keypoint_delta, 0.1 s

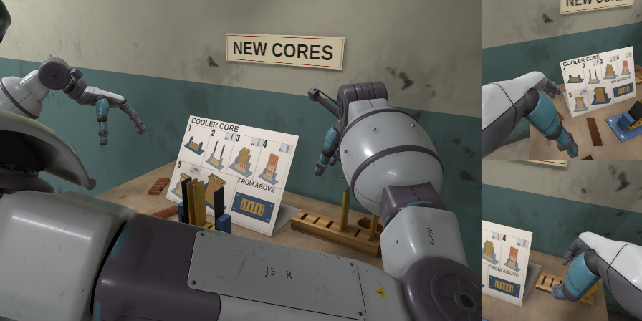R 216 373 883, -33 91 23, 60 1 80, 35, tips 21 20 153, 21 96 155, 9 54 93. L -369 358 1109, 35 91 -24, -58 0 -82, 119, tips 21 14 152, 30 -130 154, 6 -130 154. Base. Camera 612, 0 38 93, 100 1 0

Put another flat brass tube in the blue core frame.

R548519509504500504499499497t500500500i500500500m500500500 L500500500t500500500i500500500m500500500 B500500500
